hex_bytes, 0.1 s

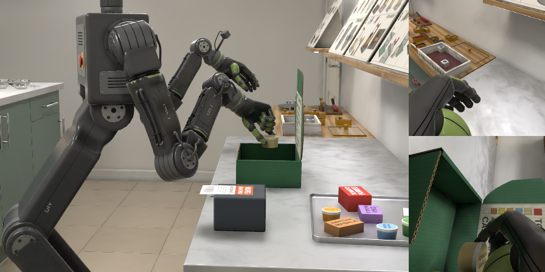R 188 306 1744, 52 77 -37, 58 0 82, 26, tips 15 18 124, 15 73 125, 6 45 63, -11 42 56, -22 42 51. L 164 185 2189, 55 74 -39, -57 0 -82, 62, tips 15 -9 125, 21 -85 126, 4 -86 125, -12 -86 122, -27 -88 109. Base. Camera 415, 0 17 99, 100 0 0

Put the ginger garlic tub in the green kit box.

8117FA83E800800800E2F8008008008008008008008008008008008008008008008008008008008008005B7800800800800800800800800800800800800800800800800800800
